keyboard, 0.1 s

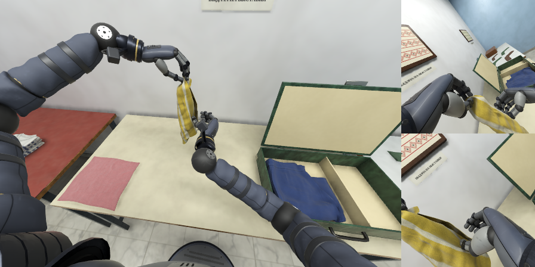R -8 341 439, -54 13 83, 84 0 54, 26, tips 15 27 124, 21 68 125, 4 67 126, -12 68 122, -28 70 109. L -63 193 459, 49 87 11, -84 50 -19, 1, tips 17 -44 121, 21 -61 125, 4 -59 124, -13 -57 122, -28 -59 109. Base. Head 10 45. Camera 695, 0 71 71, 100 0 0

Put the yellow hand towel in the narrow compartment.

R> w3 L> x1
